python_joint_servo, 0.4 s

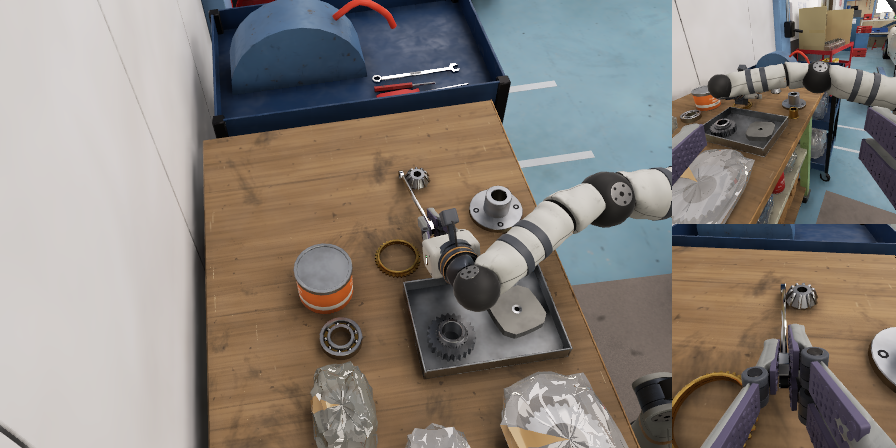R joints 133 2 61 38 62 111 107, 603 -289 903, 9 -89 -44, -100 -10 0, 6. L joints 143 99 109 137 -26 -44 152, 292 158 1081, 38 -91 -12, -92 -38 -4, 120. Torso joints 332. Camera 814 397 1840, -4 -61 -79, -99 14 -6
right.servo_j([2.316, 0.027, 1.069, 0.668, 1.077, 1.932, 1.869])
right.gripper.move(0.006)
left.servo_j([2.501, 1.730, 1.911, 2.384, -0.462, -0.763, 2.648])
left.gripper.move(0.120)
torso.move(0.332)

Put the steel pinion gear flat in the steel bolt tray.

right.servo_j([2.304, 0.009, 1.066, 0.618, 1.083, 1.961, 1.873])
right.gripper.move(0.000)
